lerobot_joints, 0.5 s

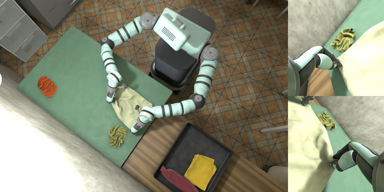R joints 93 53 -46 92 79 -94 74, 722 -139 20, 6 1 -100, 99 14 6, 0, tips 12 27 104, 17 36 103, 4 35 104. L joints 118 46 -83 67 87 -68 71, 790 92 21, 7 -1 -100, -99 9 -7, 0, tips 10 -44 102, 17 -33 102, 2 -43 106. Torso joints 38. Base. Camera 823 202 1245, -20 -15 -97, -57 82 -1
{"right_j1.pos": 93.2, "right_j2.pos": 52.7, "right_j3.pos": -45.7, "right_j4.pos": 91.8, "right_j5.pos": 79.1, "right_j6.pos": -94.4, "right_j7.pos": 74.3, "right_grip.pos": 0, "right_thumb_x.pos": 12.5, "right_thumb_y.pos": 27.4, "right_thumb_z.pos": 103.6, "right_index_x.pos": 17.4, "right_index_y.pos": 36.5, "right_index_z.pos": 103.4, "right_middle_x.pos": 3.6, "right_middle_y.pos": 35.3, "right_middle_z.pos": 103.9, "left_j1.pos": 118.2, "left_j2.pos": 45.6, "left_j3.pos": -82.7, "left_j4.pos": 67.3, "left_j5.pos": 86.8, "left_j6.pos": -68.5, "left_j7.pos": 70.5, "left_grip.pos": 0, "left_thumb_x.pos": 9.9, "left_thumb_y.pos": -44.1, "left_thumb_z.pos": 101.9, "left_index_x.pos": 16.9, "left_index_y.pos": -33.3, "left_index_z.pos": 101.8, "left_middle_x.pos": 2.2, "left_middle_y.pos": -43.4, "left_middle_z.pos": 105.8, "t1.pos": 37.7, "forward.pos": 0.0, "left.pos": 0.0, "turn_left.pos": 0.0}

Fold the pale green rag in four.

{"right_j1.pos": 94.5, "right_j2.pos": 50.9, "right_j3.pos": -46.9, "right_j4.pos": 88.4, "right_j5.pos": 80.8, "right_j6.pos": -97.1, "right_j7.pos": 76.7, "right_grip.pos": 0, "right_thumb_x.pos": 16.5, "right_thumb_y.pos": 58.6, "right_thumb_z.pos": 87.6, "right_index_x.pos": 14.2, "right_index_y.pos": 16.6, "right_index_z.pos": 90.5, "right_middle_x.pos": 4.4, "right_middle_y.pos": 27.0, "right_middle_z.pos": 97.7, "left_j1.pos": 118.2, "left_j2.pos": 45.6, "left_j3.pos": -82.7, "left_j4.pos": 67.3, "left_j5.pos": 86.9, "left_j6.pos": -68.5, "left_j7.pos": 70.5, "left_grip.pos": 0, "left_thumb_x.pos": 17.4, "left_thumb_y.pos": -70.3, "left_thumb_z.pos": 85.2, "left_index_x.pos": 14.7, "left_index_y.pos": -18.2, "left_index_z.pos": 91.9, "left_middle_x.pos": 4.5, "left_middle_y.pos": -30.8, "left_middle_z.pos": 98.5, "t1.pos": 37.7, "forward.pos": 0.0, "left.pos": -0.2, "turn_left.pos": 0.0}
